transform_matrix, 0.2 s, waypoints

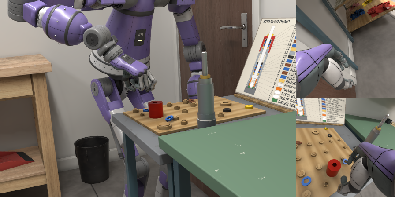R 394 -275 867, -9 22 -97, 91 41 1, 22, tips 17 21 107, 17 72 107, 6 44 74, -10 40 66. L 197 276 435, 0 0 -100, -100 1 0, 34, tips 15 -22 124, 21 -72 125, 4 -71 126, -12 -72 122. Base. Camera 1365 -990 1121, -78 59 -22, 62 78 -7
right matrix: -0.401 0.912 -0.090 0.394 0.885 0.411 0.218 -0.275 0.236 0.008 -0.972 0.867; gripper: 0.022; thumb: 0.017 0.021 0.107; index: 0.017 0.072 0.107; middle: 0.006 0.044 0.074; ring: -0.010 0.040 0.066
left matrix: -0.006 -1.000 0.000 0.197 -1.000 0.006 0.001 0.276 -0.001 0.000 -1.000 0.435; gripper: 0.034; thumb: 0.015 -0.022 0.124; index: 0.021 -0.072 0.125; middle: 0.004 -0.071 0.126; ring: -0.012 -0.072 0.122
base: 0.000 0.000 0.000

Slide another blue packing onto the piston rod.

right matrix: -0.408 0.908 -0.095 0.326 0.881 0.419 0.219 -0.229 0.238 0.006 -0.971 0.825; index: 0.016 0.072 0.108; ring: -0.010 0.040 0.065
left matrix: 0.001 -1.000 -0.002 0.198 -1.000 -0.001 -0.001 0.276 0.001 0.002 -1.000 0.435; thumb: 0.015 -0.022 0.125; index: 0.021 -0.071 0.125; middle: 0.004 -0.072 0.126; ring: -0.012 -0.073 0.122
